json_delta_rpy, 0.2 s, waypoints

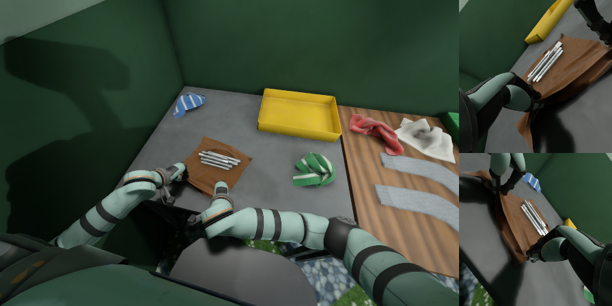R 324 117 815, 13 3 -99, 97 21 14, 0, tips 11 39 105, 18 40 105, 3 37 105. L 360 269 817, 16 -4 -99, -96 21 -17, 0, tips 11 -35 105, 19 -41 105, 4 -41 105. Base. Head 14 49. Camera 120 21 1382, 56 16 -81, 25 -97 -2

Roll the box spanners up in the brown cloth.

{"right": {"position": {"x": 0.0, "y": -0.1, "z": 0.1}, "grip": 0.01, "thumb": {"thumb_x": 6.9, "thumb_y": 35.2, "thumb_z": -20.9}, "index": {"index_x": -4.3, "index_y": -22.9, "index_z": -13.7}, "middle": {"middle_x": 1.8, "middle_y": -10.8, "middle_z": -6.9}}, "left": {"position": {"x": 24.0, "y": -0.4, "z": -0.2}, "rotation": {"roll": 0.0, "pitch": -0.1, "yaw": 0.0}, "thumb": {"thumb_x": 6.1, "thumb_y": -34.2, "thumb_z": -20.5}, "index": {"index_x": -4.2, "index_y": 23.2, "index_z": -13.8}, "middle": {"middle_x": 0.5, "middle_y": 11.4, "middle_z": -6.9}}, "base": {"forward": -24.5, "left": 0.0, "turn_left": 0.0}, "head": {"pan": -0.1, "tilt": 0.0}}
